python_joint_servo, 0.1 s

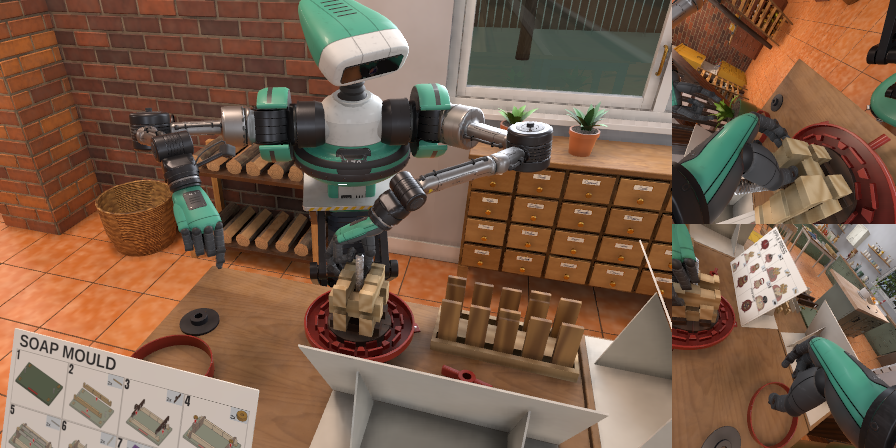R joints 114 79 -92 109 97 -64 1, 507 -298 1051, 1 0 -100, 87 50 1, 28, tips 15 17 125, 15 77 126, 6 43 74, -10 40 66, -21 39 60. L joints 104 38 -97 105 114 -50 -56, 448 -27 960, 24 -10 -97, 34 94 -1, 36, tips 15 -21 125, 24 -72 126, 7 -73 126, -10 -40 64, -22 -40 57. Torso joints 233. Base. Camera 1321 -72 1598, -86 2 -51, 3 100 -2
right.servo_j([1.989, 1.377, -1.606, 1.901, 1.691, -1.125, 0.017])
right.gripper.move(0.028)
right.move_thumb(0.015, 0.017, 0.125)
right.move_index(0.015, 0.077, 0.126)
right.move_middle(0.006, 0.043, 0.074)
right.move_ring(-0.010, 0.040, 0.066)
right.move_little(-0.021, 0.039, 0.060)
left.servo_j([1.814, 0.658, -1.691, 1.839, 1.993, -0.870, -0.978])
left.gripper.move(0.036)
left.move_thumb(0.015, -0.021, 0.125)
left.move_index(0.024, -0.072, 0.126)
left.move_middle(0.007, -0.073, 0.126)
left.move_ring(-0.010, -0.040, 0.064)
left.move_little(-0.022, -0.040, 0.057)
torso.move(0.233)
base.move(0.000, 0.000, 0.000)

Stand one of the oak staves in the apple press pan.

right.servo_j([1.989, 1.375, -1.606, 1.905, 1.688, -1.124, 0.023])
right.gripper.move(0.029)
right.move_middle(0.007, 0.043, 0.075)
right.move_little(-0.020, 0.039, 0.060)
left.servo_j([1.816, 0.658, -1.688, 1.838, 1.995, -0.873, -0.977])
left.move_thumb(0.015, -0.022, 0.125)
left.move_ring(-0.010, -0.040, 0.066)
left.move_little(-0.022, -0.040, 0.059)
